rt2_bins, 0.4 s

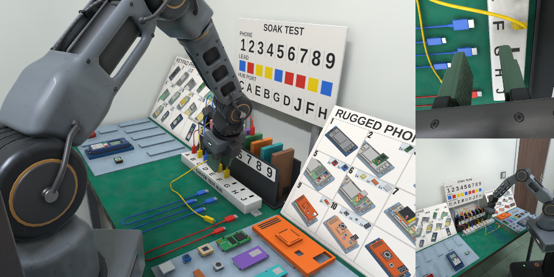R 506 -236 908, 30 15 -94, 63 -77 8, 32. Base. Camera -269 -231 1307, 92 3 -39, 3 -100 0

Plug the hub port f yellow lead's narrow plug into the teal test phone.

0 90 134 129 103 176 146 168 128 128 128
